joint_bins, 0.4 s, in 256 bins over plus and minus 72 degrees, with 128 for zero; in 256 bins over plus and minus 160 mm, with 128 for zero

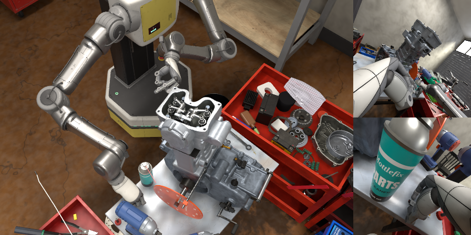R joints 9 76 -14 95 68 -51 14, 588 -620 4, 0 0 -100, 100 1 0, 10, tips 17 32 122, 18 69 123, 7 47 80, -11 43 71. L joints 55 0 -68 121 -7 -75 132, 414 -308 259, -1 -95 -30, -100 3 -7, 0, tips 23 -48 87, 19 -50 134, 6 -47 81, -11 -43 72. Torso joints 453. Camera 997 -829 1361, -35 38 -86, 73 69 1

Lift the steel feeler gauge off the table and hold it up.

128 128 128 128 128 128 128 14 129 131 128 128 124 128 128 128 128 128 128 128 128 128 128 128 128 128 128 0 128 128 128 128 128 128 128 128 128 128 128 128 128
